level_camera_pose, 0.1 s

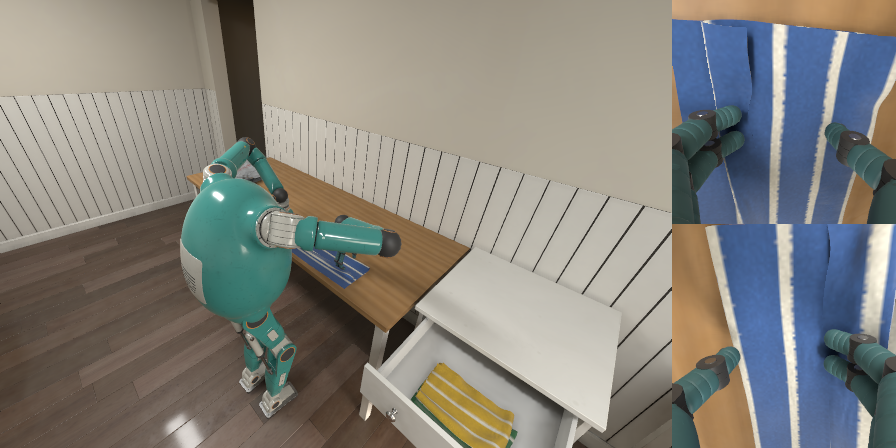R 96 839 1035, 16 98 14, -69 21 -70, 68, tips 0 -45 146, 12 40 146, -12 41 146. L -209 840 1270, 14 98 14, 69 -20 70, 67, tips 0 42 145, 12 -42 146, -12 -41 146. Base. Camera 1666, 2 52 85, 100 -5 0
R524710509516598514431521430068t500500500i500500500m500500500 L448710567514598514569480570067t500500500i500500500m500500500 B500500500

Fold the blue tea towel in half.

R524710509515598514431520430059t500505500i500495500m500495500 L448711568514598515569480569058t500495500i500505500m500505500
